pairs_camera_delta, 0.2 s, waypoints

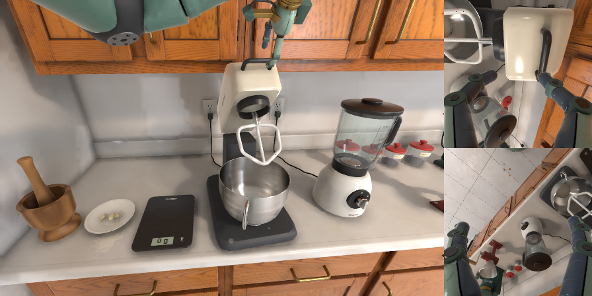R 208 -194 82, 0 89 45, -76 -29 58, 83, tips 0 -50 96, 0 49 97. L 89 -187 379, -11 33 94, -9 -94 32, 36, tips 0 24 97, 0 -23 97. Camera 507, 0 -89 -46

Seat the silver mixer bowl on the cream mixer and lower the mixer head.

R: position x=+0 y=+0 z=+0 rotation rx=+0.1 ry=+0.0 rz=+0.0 | L: position x=+3 y=-24 z=+17 rotation rx=+0.9 ry=-2.6 rz=-1.9 grip=-1 thumb thumb_x=+0 thumb_y=+0 thumb_z=+0 index index_x=+0 index_y=+0 index_z=+0
